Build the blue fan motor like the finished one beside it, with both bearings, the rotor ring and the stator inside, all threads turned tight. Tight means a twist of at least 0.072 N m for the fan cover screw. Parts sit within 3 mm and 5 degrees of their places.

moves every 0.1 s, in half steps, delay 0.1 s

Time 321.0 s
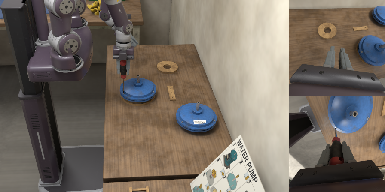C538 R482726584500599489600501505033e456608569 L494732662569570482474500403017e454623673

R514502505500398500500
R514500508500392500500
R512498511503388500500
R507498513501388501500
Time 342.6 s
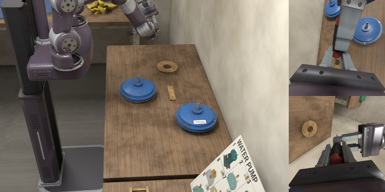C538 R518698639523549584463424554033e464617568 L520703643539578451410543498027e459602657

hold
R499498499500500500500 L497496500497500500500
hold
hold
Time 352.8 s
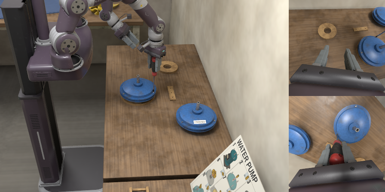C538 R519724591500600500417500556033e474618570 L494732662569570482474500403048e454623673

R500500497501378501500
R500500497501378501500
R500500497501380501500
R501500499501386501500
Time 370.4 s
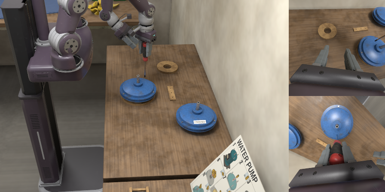C538 R507714608500600499416500555033e465610577 L494732662569570482474500403048e455623673

R477500525503388500500
R475500523503388500500
R477502522500388500500
R481506518500388500500
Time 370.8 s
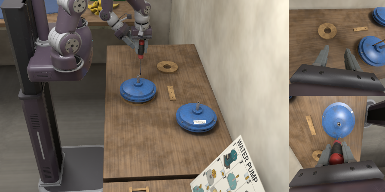C538 R502714613500600500401500486033e463610580 L494732662569570482474500403048e455623673

R486512512501394501500
R492520506501424501500
R496524499501458499500
R497516497501482499500
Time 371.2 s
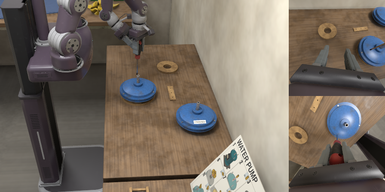C538 R499716617499600500439499420033e463612583 L494732662569570482474500403048e455623673

hold
hold
R497498497500500500500
R499500499
R499506510
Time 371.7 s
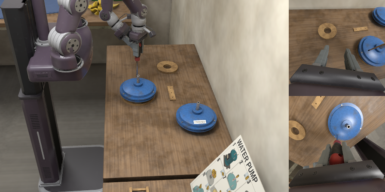C538 R499719617500600500450500414033e463613583 L494732662569570482474500403048e455623673

R496514521
R495520523
R496520518
R497518509
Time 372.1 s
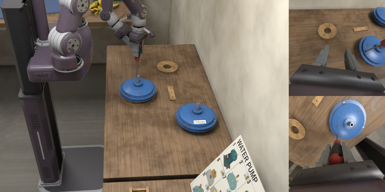C538 R498722621500600499450499413033e464616586 L494732662569570482474500403048e455623673

R496514502
R497508497
hold
hold
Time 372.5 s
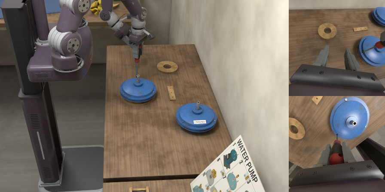C538 R498725623500600500450500413033e465618588 L494732662569570482474500403048e455623673

hold
R496504496500538500500
R494504495500570500500
R494504495500556500500
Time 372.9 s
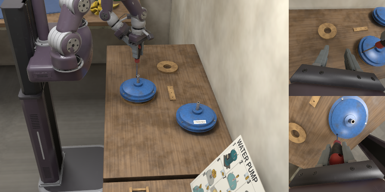C538 R498725622500600500436500424033e465618588 L494732662569570482474500403048e455623673

hold
R497504497
hold
R497504497501508501500
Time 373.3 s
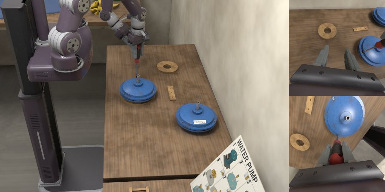C538 R498725622500600499424500436033e465618588 L494732662569570482474500403048e455623673

R496504496500544500500
R493504496500574500500
R494504497500558500500
R496504496501524501500
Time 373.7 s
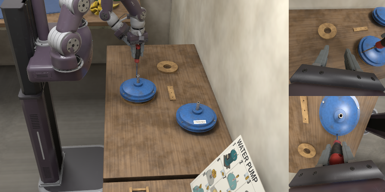C538 R498725622500600499408500460033e465617588 L494732662569570482474500403048e455623673

hold
R497504497
R496504499501506501500
R494504497500542500500
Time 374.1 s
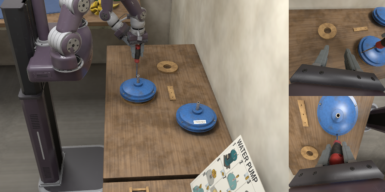C538 R498725622500600500405500470033e465617588 L494732662569570482474500403048e455623673

R494504497500574500500
R494504497501558501500
R497504497501524501500
hold
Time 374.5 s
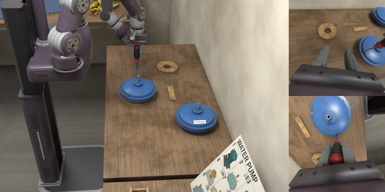C538 R497725622500600499400501506033e464617588 L494732662569570482474500403048e455623673

hold
R496504499501544501500
R493504499501580501500
R494504500503562500500
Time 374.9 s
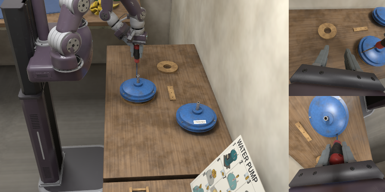C538 R497725622500600499404500527033e464617588 L494732662569570482474500403048e455623673

hold
R499502499501504501500
hold
hold
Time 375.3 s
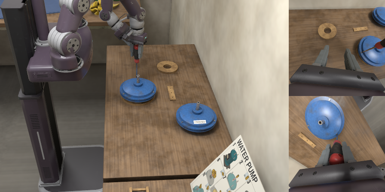C538 R497725622500600499410500544033e464617588 L494732662569570482474500403048e455623673

R496502499503528500500
R494502500503558500500
R496504502503572500500
R496504502501566501500
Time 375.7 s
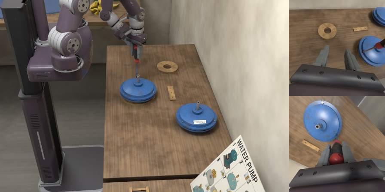C538 R496726622500600499425501566033e464617588 L494732662569570482474500403048e455623673

R497504500503542500500
R497504500503516500500
hold
hold
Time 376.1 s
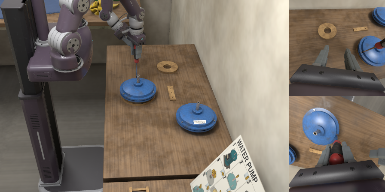C538 R496726623500600499444501583033e464617588 L494732662569570482474500403048e455623673

R497504500503528500500
R497504500503558500500
R499504501503572500500
R499504501503566500500
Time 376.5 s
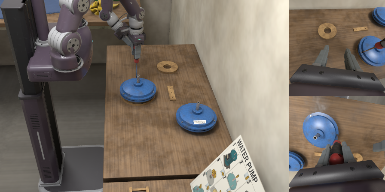C538 R496726623500600499468501595033e464617588 L494732662569570482474500403048e455623673

R499504501503542500500
R499504501503516500500
hold
R499504499
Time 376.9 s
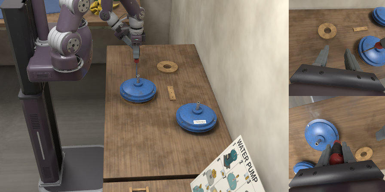C538 R496726623500600499493501600033e464617589 L494732662569570482474500403048e455623673

R499504499503506500500
R500502500503530500500
R499502501503554500500
R500502503503568500500
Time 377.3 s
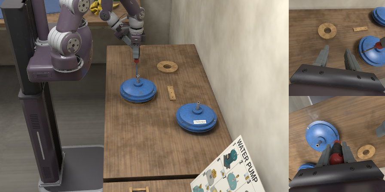C538 R496726623500600499507501600033e464617589 L494732662569570482474500403048e455623673

R500502503501568499500
R499502501501544499500
R500502500503518500500
hold
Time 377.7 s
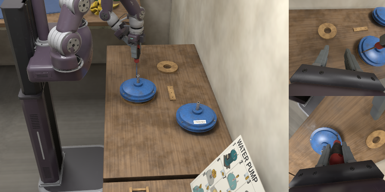C538 R496726624500600499543501590033e464618589 L494732662569570482474500403048e455623673

hold
R500502500501530499500
R500502500501560499500
R501502501503572497500
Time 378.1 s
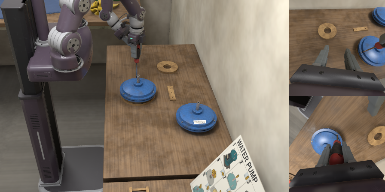C538 R496726624500600499555501583033e464618589 L494732662569570482474500403048e455623673

R500502500503568497500
R501502499501544499500
hold
hold
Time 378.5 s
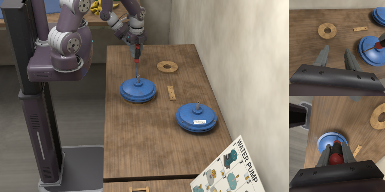C538 R496726624500600499581501558033e464618589 L494732662569570482474500403048e455623673

R499502499501504499500
hold
hold
R501502499501536499500
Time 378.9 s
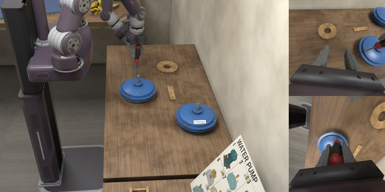C538 R496726624500600499582501557033e464618589 L494732662569570482474500403048e455623673

R503502500501564499500
R501502499501550499500
hold
R500502497501508499500
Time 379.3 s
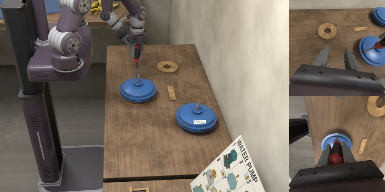C538 R497726624500600499595501532033e464618589 L494732662569570482474500403048e455623673

hold
hold
R500502497501492499500
R499502499501482499500
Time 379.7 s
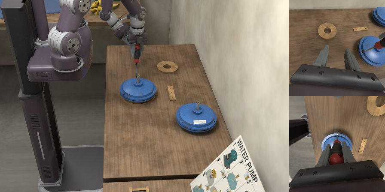C538 R497726624499600499595501531033e465618589 L494732662569570482474500403048e455623673

R499496499501484499500
R500490497
R500488497
hold
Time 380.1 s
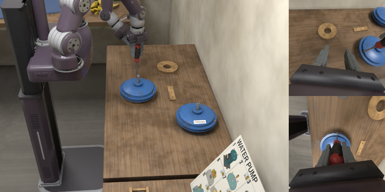C538 R497725625500600500592500539033e464618589 L494732662569570482474500403048e455623673

hold
hold
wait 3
R498496496
hold
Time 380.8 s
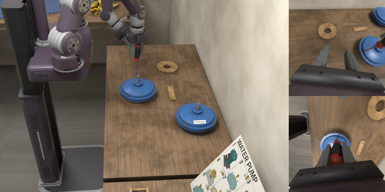C538 R497724624500600500592500539033e464617589 L494732662569570482474500403048e455623673

hold
R499498499
hold
R499494499500488500500
R499486499500464500500
R497476497503438500500
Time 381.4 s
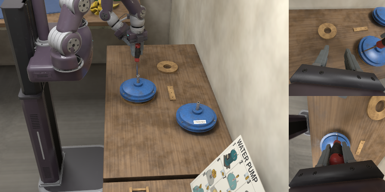C538 R497724624500600499591500542033e464617589 L494732662569570482474500403048e455623673

R496472493501414501500
R494472489500400500500
R492474485500396500500
R491478480500394500500
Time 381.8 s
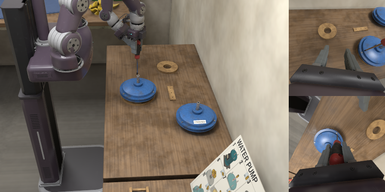C538 R497719623500600500552500585033e462613586 L494732662569570482474500403048e455623673

R491482478499392501500
R489486476499392501500
R487488473501394501500
R486490471501394501500
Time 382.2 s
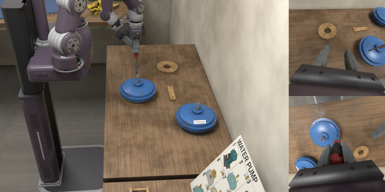C538 R495715619500600500477500597033e460610583 L494732662569570482474500403048e455623673

R485492466500394500500
R485494466500392500500
R485496466500392500500
R485498464500394500500
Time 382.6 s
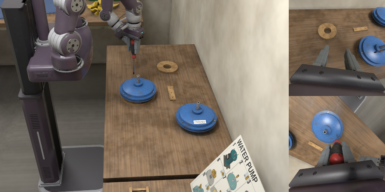C538 R492714613500600501415499552033e458607579 L494732662569570482474500403048e455623673

R485498464500394500500
R483498462500392500500
R483498462500392500500
R483498465500392500500
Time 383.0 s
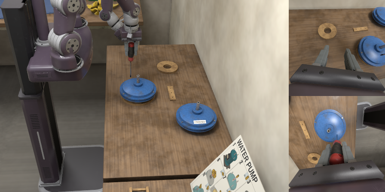C538 R490714607500600500401500486033e456604575 L494732662569570482474500403048e455623673

R483498465500392500500
R485500466500394500500
R485502466500392500500
R486506471500394500500
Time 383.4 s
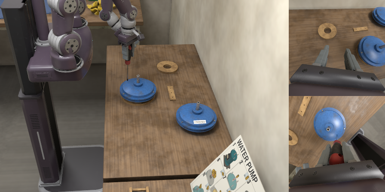C538 R487714599500600500440500420033e454602571 L494732662569570482474500403048e455623673

R491510478500396500500
R494516486500414500500
R496522493501448501500
R497520497501476501500
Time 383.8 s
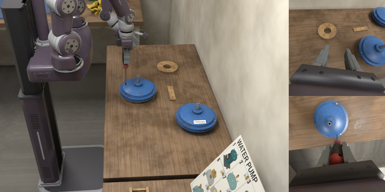C538 R485716594500600500518499402033e454602569 L494732662569570482474500403048e455623673

R499510499
hold
hold
R492506485
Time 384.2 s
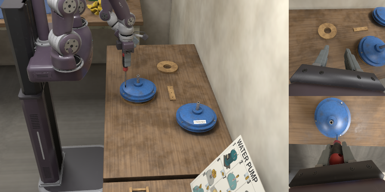C538 R485719594500600500528500404033e455604570 L494732662569570482474500403048e455623673

R488516475
R488520472
R489520476499498499500
R492518485
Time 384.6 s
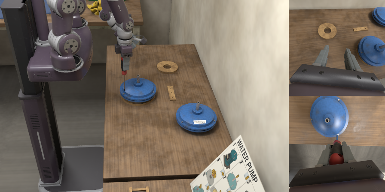C538 R483723590500600500528500404033e456604569 L494732662569570482474500403048e455623673

R496514493500500500500
R499508499
hold
hold
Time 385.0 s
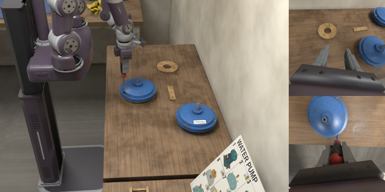C538 R483725588500600499529499404033e457606570 L494732662569570482474500403048e455623673

R498502496500534500500
R498502496500564500500
R498502496500550500500
hold
